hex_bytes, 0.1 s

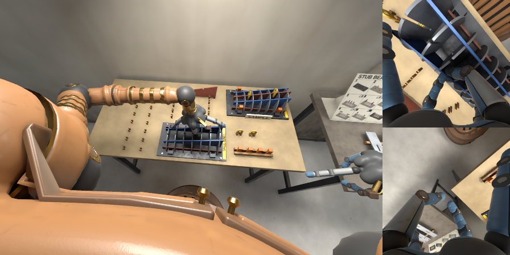R 593 621 113, 0 100 0, 6 0 100, 14, tips 0 -17 179, 144 0 159, 0 17 179, -143 0 160. L 36 769 412, 21 98 0, -8 2 -100, 0, tips 0 9 178, 143 0 160, 0 -8 178, -142 0 161. Base. Head 17 62. Camera 868, 0 88 47, 100 0 0

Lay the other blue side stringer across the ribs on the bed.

800800800800800800EC48008008008008008008008008008008008008038007F5800800800FFC80086183A8158007EB80077285A7EB8007EB800800800800800
